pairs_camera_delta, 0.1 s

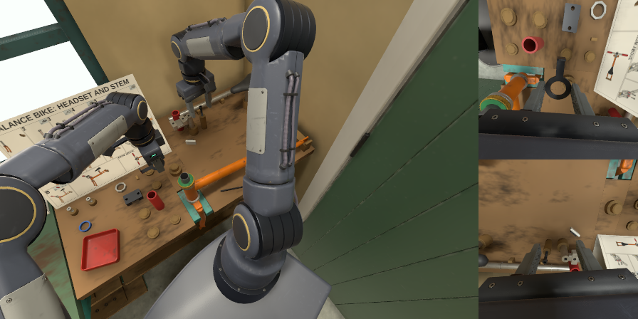R -130 -171 772, 0 55 84, -74 57 -37, 58. L -250 9 695, 0 55 84, -57 -69 45, 43. Base. Camera 1513, 0 -55 -84

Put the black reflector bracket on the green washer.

R: position x=+0 y=+0 z=+0 | L: position x=+33 y=-3 z=-44 rotation rx=+0.0 ry=-0.3 rz=-0.5 grip=-11 | base forward=+0 left=+0 turn_left=+0.0
